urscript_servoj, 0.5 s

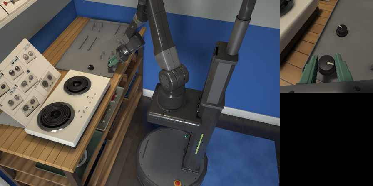R joints 40 39 105 83 47 47, 496 -155 77, 71 35 -61, 44 -90 0, 30. Torso joints 487. Base. Camera 3 861 1016, 19 -65 -74, -96 -28 0
servoj([0.7010, 0.6727, 1.8370, 1.4479, 0.8252, 0.8151])
rq_move(185)
set_torso([0.487])
set_base([0.000, 0.000, 0.0000])

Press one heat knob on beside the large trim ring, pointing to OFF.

servoj([0.6128, 0.4969, 1.8839, 1.3848, 0.7900, 1.0041])
rq_move(254)
